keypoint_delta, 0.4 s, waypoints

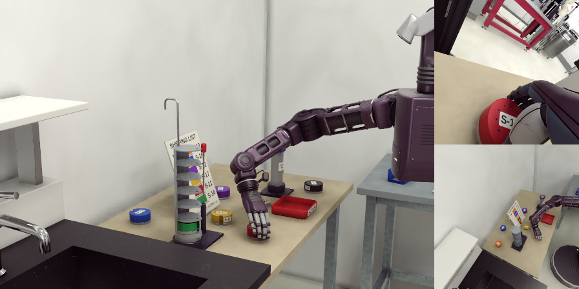R 124 657 1573, -1 100 0, 38 0 -93, 81, tips 12 -11 103, 18 89 104, 3 90 105, -10 90 102, -23 86 87. Base. Camera 678, 0 24 97, 100 0 0

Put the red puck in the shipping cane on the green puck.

R500500500509499478491499523t500517501i500483501m500487500r500487500l500489505 B500500500
